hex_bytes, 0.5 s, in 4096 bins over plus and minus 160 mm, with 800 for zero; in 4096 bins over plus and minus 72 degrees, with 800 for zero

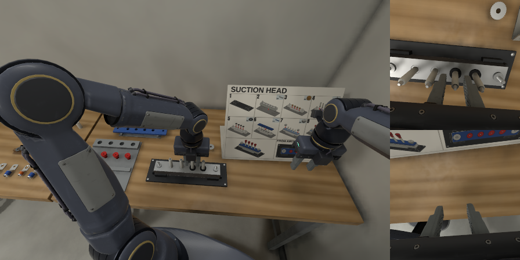R 337 491 292, 0 100 0, 100 0 -6, 40. L -10 557 346, 0 100 0, 100 0 -7, 29. Base. Camera 632, 0 74 67, 100 0 0

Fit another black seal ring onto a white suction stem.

800800800800800800A3779C53F5D0800804800B35800800800
